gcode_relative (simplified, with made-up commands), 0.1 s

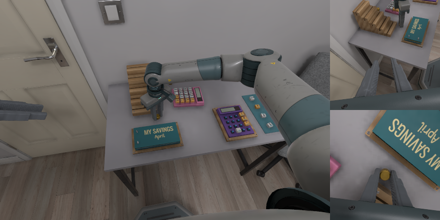R 581 -54 15, -1 0 -100, -50 87 0, 25. L 501 333 244, 35 -61 -71, -87 -50 0, 30. Base. Head -10 53. Camera 128 -11 658, 60 -11 -80, -17 -98 0

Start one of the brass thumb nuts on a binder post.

T1 G91 G1 X-0.2 Y0.1 Z8.0 A0.0 B0.0 C0.0 S0.3
